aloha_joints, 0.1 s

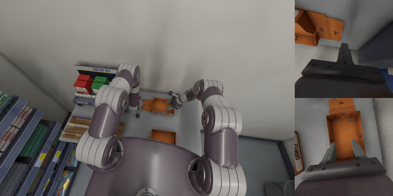R joints -4 69 27 62 64 35 33, 506 -39 70, 3 52 -85, 100 5 7, 50. L joints -3 70 20 98 5 -45 1, 500 180 61, 60 3 -80, -5 100 0, 0. Torso joints 919. Base. Camera 12 15 930, 52 11 -85, 21 -98 0
[-0.050, 1.213, 0.351, 1.715, 0.081, -0.778, 0.026, 0.00, -0.076, 1.201, 0.475, 1.074, 1.111, 0.619, 0.572, 0.54, 0.919, 0.000, 0.000, 0.000]

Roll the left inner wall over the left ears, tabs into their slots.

[-0.050, 1.214, 0.351, 1.714, 0.081, -0.777, 0.026, 0.00, -0.079, 1.263, 0.463, 1.025, 1.125, 0.612, 0.578, 0.54, 0.919, 0.000, 0.000, 0.000]
